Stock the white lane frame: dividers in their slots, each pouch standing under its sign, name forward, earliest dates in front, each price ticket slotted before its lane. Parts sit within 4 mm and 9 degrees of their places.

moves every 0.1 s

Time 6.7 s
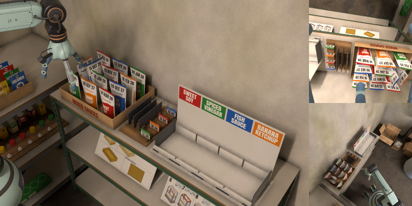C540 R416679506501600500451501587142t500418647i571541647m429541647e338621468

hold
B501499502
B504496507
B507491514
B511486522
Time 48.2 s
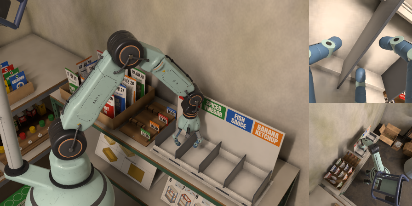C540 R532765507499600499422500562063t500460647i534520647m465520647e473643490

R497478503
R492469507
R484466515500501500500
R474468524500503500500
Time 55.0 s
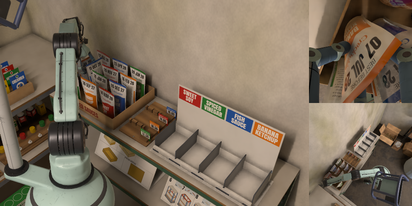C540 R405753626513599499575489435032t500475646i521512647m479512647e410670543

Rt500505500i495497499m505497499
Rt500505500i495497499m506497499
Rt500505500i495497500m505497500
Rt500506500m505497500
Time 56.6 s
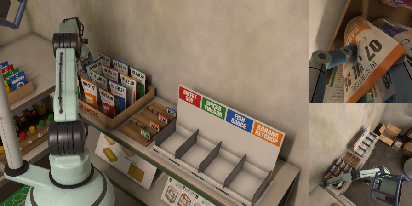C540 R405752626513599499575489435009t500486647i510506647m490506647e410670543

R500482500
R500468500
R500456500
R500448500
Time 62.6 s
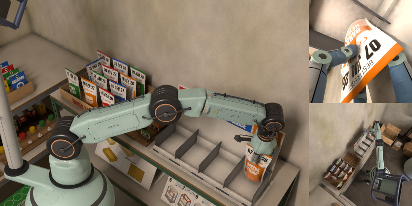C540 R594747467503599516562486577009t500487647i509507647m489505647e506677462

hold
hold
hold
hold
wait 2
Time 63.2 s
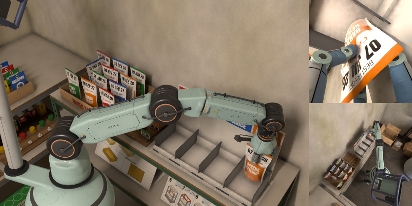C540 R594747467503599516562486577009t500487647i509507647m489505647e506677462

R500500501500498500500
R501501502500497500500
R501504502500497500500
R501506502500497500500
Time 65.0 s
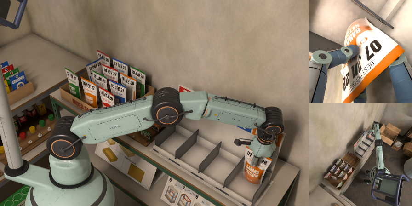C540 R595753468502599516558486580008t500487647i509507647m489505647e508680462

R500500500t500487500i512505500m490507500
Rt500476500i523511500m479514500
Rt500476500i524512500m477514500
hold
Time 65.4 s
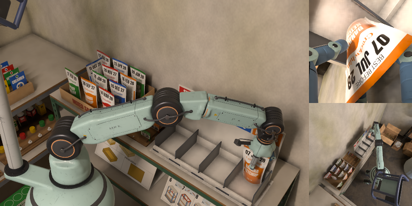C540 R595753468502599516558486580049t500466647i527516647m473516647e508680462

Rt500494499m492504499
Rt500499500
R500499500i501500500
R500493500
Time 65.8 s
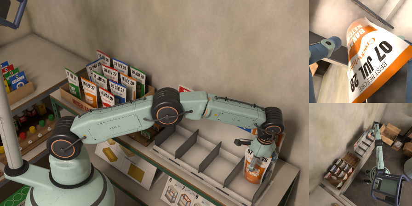C540 R595752468502599516558486580064t500460647i535521647m465520646e508680462

R500485500
R499474500
R498464501
R493460505
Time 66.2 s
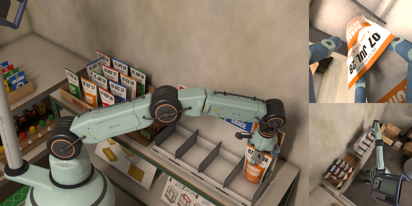C540 R594742468502599516558486580065t500460647i535520647m465520646e506677462

R486463509
R477467515
R468473519500499501500
R461479524500496500500
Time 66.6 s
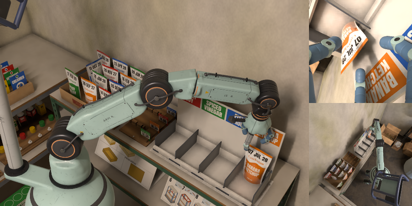C540 R585728474502599516558486580065t500460647i535520647m465520646e497661466

R457485527500492500500
R457490527499488501500
R459495526499484501500
R464498522499482501500
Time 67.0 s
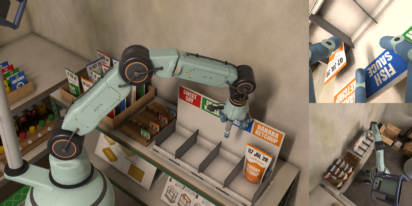C540 R567723485500599515543486589065t500460647i535520647m465520646e482645473

R468499520499481501500
R473500518499481500500
R475501516499481500500
R475502516499482500500
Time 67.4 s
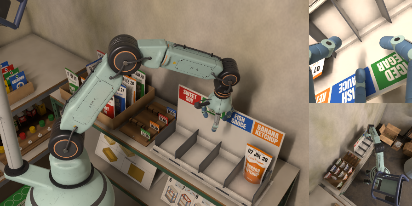C540 R554723494496599513516488598065t500460647i535520647m465520646e473639477

R476502515499482500500
R476502515499481501500
R476502516500481500500
R476502516500482500500
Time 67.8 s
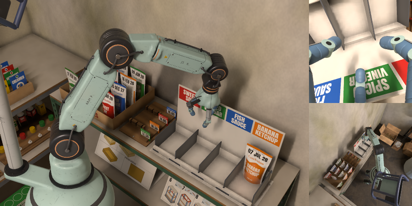C540 R543724500493599510487489599065t500460647i535520647m465520646e467635480

R475502515499482500500
R475503515499481500500
R476503516499481500500
R476502516500482499500
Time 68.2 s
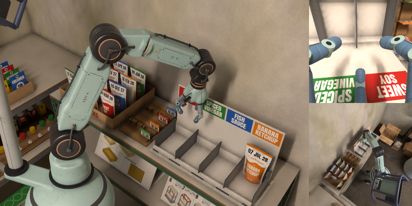C540 R532725507491599506460491591065t500460647i535520647m465520646e460632482

R476502516500482499500
R476502516500481500500
R476502517500481500500
R476503517500482499500
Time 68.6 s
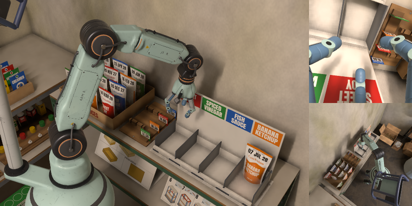C540 R522726514491600503436492576065t500460647i535520647m465520646e453630484

R477502517500482499500
R477502517500481499500
R477502517500481499500
R476502518500482500500
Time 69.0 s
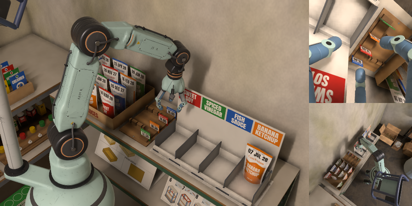C540 R512727522492600500417493555065t500460647i535520647m465520646e447628485

R477503518500482500500
R478503518500482499500
R478502518500482499500
R478502519501481500500
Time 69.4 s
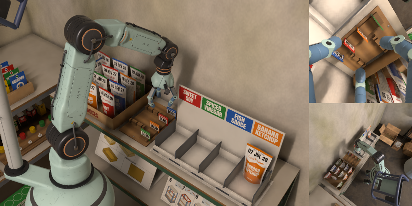C540 R502728530494600498405495531065t500460647i535520647m465520646e443627486

R478503519501481500500
R479503519501482499500
R479502520501482499500
R479502520500482500500
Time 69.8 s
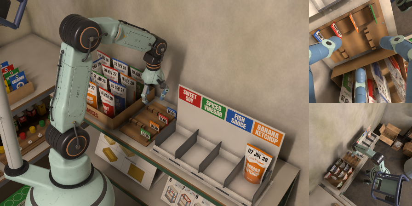C540 R493729539496600497400496502065t500460647i535520647m465520646e440626488

R480503521500481500500
R481503521501481499500
R482502522501482499500
R482502522501482500500
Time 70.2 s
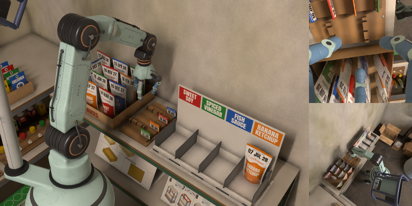C540 R484731548498600496403497474065t500460647i535520647m465520646e438627491

R483502523501482500500
R484503524502481500500
R485503524502481500500
R485502527501482500500
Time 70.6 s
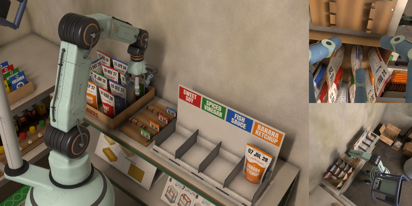C540 R477732559499600497415498448065t500460647i535520647m465520646e438629495

R484503531501482500500
R482504536501482500500
R480504542501483500500
R480504543502487500500
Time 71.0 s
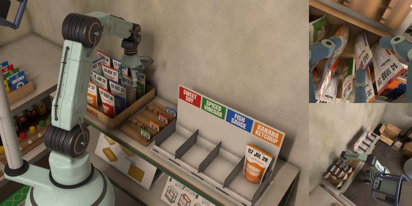C540 R470733574500600498432499427065t500460647i535520647m465520646e438633504

R481504540501491500500
R485502529501496500500
R491502518
R496501509
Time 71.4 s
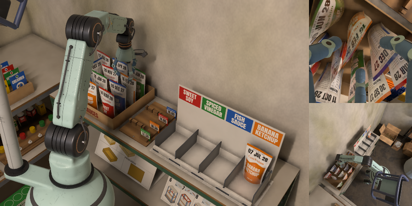C540 R463734588501600499438500421065t500460647i535520647m465520646e438638513

hold
hold
hold
hold
R500505500t500504500i497498500m503499501
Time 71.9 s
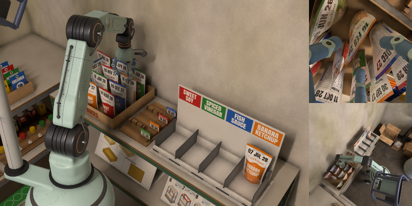C540 R463734589501600499438500422065t500460647i535520647m465520646e438638513

R500511500t500506500i495497500m504498501
R500520500t500506500m504498500
R501527500t500506500i495497500m505497500
R501530500t500506500i495497500m505497500
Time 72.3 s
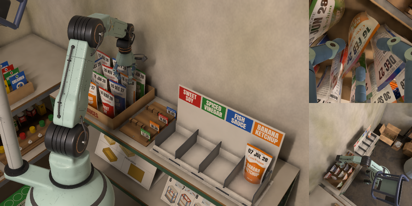C540 R463743589500600499438500422053t500467647i530517647m469518647e439641516

R500529500t500506500i495497500m505497500
R500522500t500506500i495497500m505497500
R500514500t500506500i495497500m505497500
R500507500t500506500i495497500m505497500
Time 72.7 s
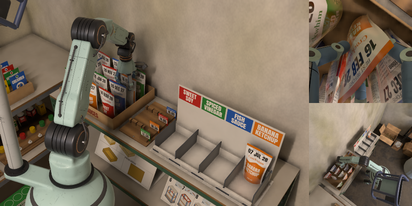C540 R463752589500600499438500422039t500474647i524514647m475514647e440644520

Rt500506500i495497500m505497500
Rt500506500i495497500m505497500
Rt500506500i495497500m505497500
Rt500507499i494497499m506497499
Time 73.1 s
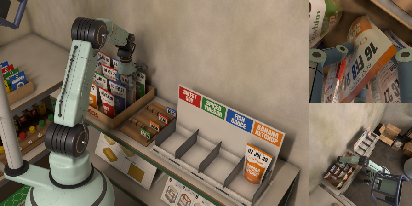C540 R463753589501600499438500422028t500480648i520512648m480512647e440644520

Rt500507499i494496499m506496499
Rt500507499i494496499m506496499
Rt500507499i493496499m506496499
Rt500502499i493496499m507496499
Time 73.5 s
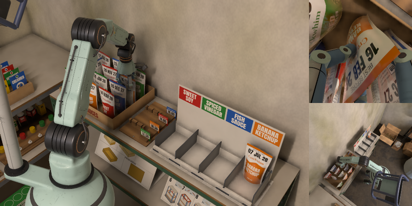C540 R463753589501600499438500422022t500485648i518510648m482510648e440644520

Rt500504498i495497498m505498498
Rt500508496i491495495m509495495
Rt500510496i489494494m511494494
Rm510494495
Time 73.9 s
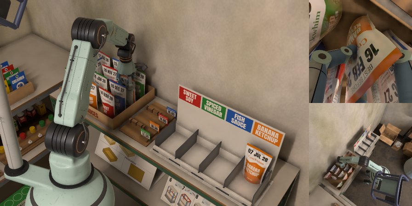C540 R463753589500600499438500422016t500487647i515509647m485509647e440644520

Rt500508497
hold
hold
hold
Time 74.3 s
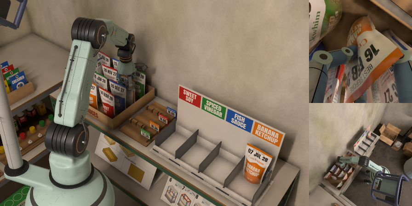C540 R463753589501600499438500422014t500488647i514509647m486508647e440644520

hold
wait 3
R500492500
R500483500
R500470499
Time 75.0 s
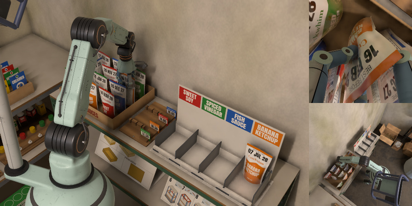C540 R463751589501600499438500422013t500488647i514509647m486508647e439643519

R501460498
R506460491
R513465482
R521475470500503500500
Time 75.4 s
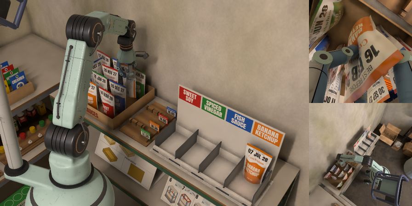C540 R466734585501600500438500422013t500488647i513509647m486508647e438637510

R527482461500508500500
R529490457499513500500
R528495458499516500500
R525498463499518500500
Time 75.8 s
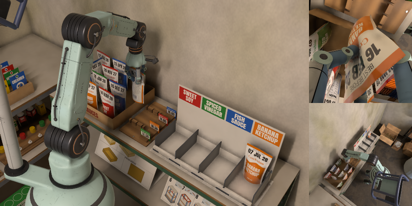C540 R478729567500600500425500434013t500488647i513509646m486508647e439630498

R522499469499518500500
R519499472500519500500
R518499474500519500500
R517498475499519500500
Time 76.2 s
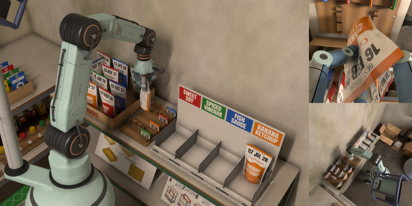C540 R486729554499600500409500457013t500488647i513509646m487508646e439628492

R517499476499518500500
R517499476499518499500
R517498476499519499500
R517498475500519500500
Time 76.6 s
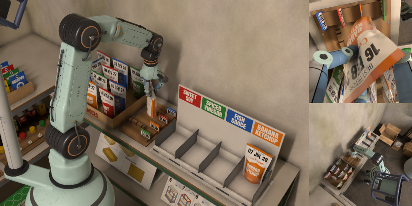C540 R494728543500600500401500485012t500488647i513509646m487508646e440627488

R517499475500518500500
R517499476499518500500
R517499476499519500500
R516499475500519500500
